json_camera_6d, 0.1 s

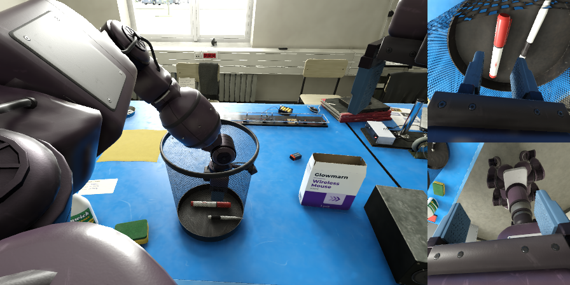R 203 -27 234, 0 82 57, 67 42 -61, 94. L 13 159 757, -6 80 59, -7 59 -81, 40. Camera 637, 0 -82 -57
{"right": {"position": [0.203, -0.027, 0.234], "rotation": [0.742, -0.380, 0.552, 0.670, 0.420, -0.612], "gripper": 0.094}, "left": {"position": [0.013, 0.159, 0.757], "rotation": [0.996, 0.093, -0.020, -0.071, 0.587, -0.807], "gripper": 0.040}}

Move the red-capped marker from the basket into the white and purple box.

{"right": {"position": [0.203, -0.027, 0.233], "rotation": [0.742, -0.381, 0.552, 0.670, 0.420, -0.612], "gripper": 0.094}, "left": {"position": [0.013, 0.159, 0.758], "rotation": [0.995, 0.095, -0.018, -0.071, 0.589, -0.805], "gripper": 0.040}}
